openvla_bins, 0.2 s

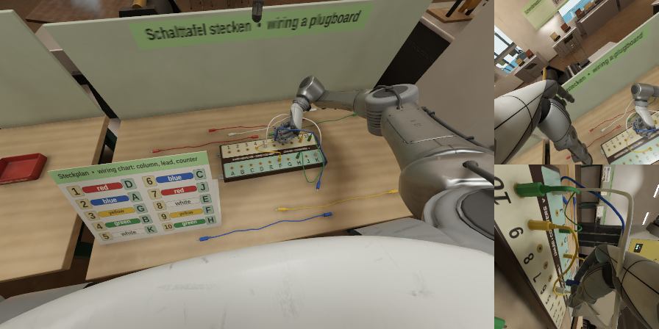R 117 -113 768, -79 44 42, 18 83 -53, 1, tips 18 38 122, 19 62 124, 7 49 67, -12 46 60. L 13 -308 342, 0 51 86, 18 84 -50, 73, tips 9 10 133, 16 -112 134, 6 -47 80, -11 -44 71. Base. Head -10 59. Camera 1497, 0 -51 -86

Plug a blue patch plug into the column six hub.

128 133 136 126 129 127 0 128 128 128 128 128 128 128 128 128 128 128 128 128 128 128 128 128 128 182 128 128 128 128 128 128 128 128 128 128 128 128 128 128 128 128 128
